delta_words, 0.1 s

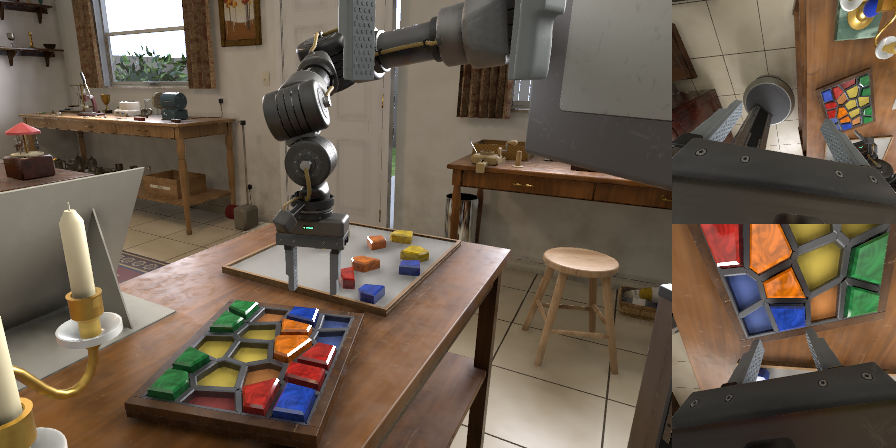R -39 327 724, -1 100 0, -97 -1 22, 60. L 54 -12 285, 0 100 0, -64 0 77, 110. Base. Camera 406, 0 29 96, 100 0 0

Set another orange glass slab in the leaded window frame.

R right 23 up 1 away 57 cw 11 L right 0 tipaway 0 B500500500
